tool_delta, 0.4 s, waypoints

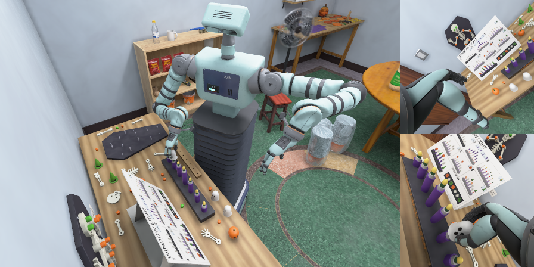R -156 817 803, -1 100 0, -52 0 -85, 29, tips 13 17 105, 20 59 105, 5 59 105. L 241 586 522, 0 100 0, 80 0 60, 81, tips 13 10 103, 18 -89 104, 3 -90 105. Base. Camera 957, -1 65 76, 100 2 0

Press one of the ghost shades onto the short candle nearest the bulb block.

R499500527500500500484t500504499i500497500m500498499 B500500500
